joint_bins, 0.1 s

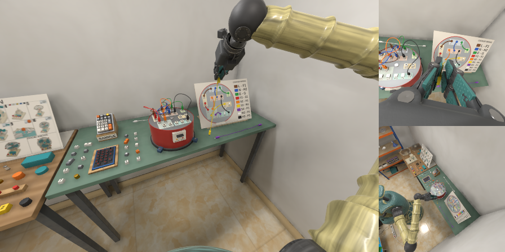R joints 152 62 66 122 -95 -85 68, 645 -327 382, 72 -16 -67, -22 -98 0, 10. Torso joints 387. Base. Head -18 34. Camera 134 -28 495, 79 -26 -56, -31 -95 0

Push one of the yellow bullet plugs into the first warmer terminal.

128 128 128 128 128 128 128 17 128 128 128 128 128 128
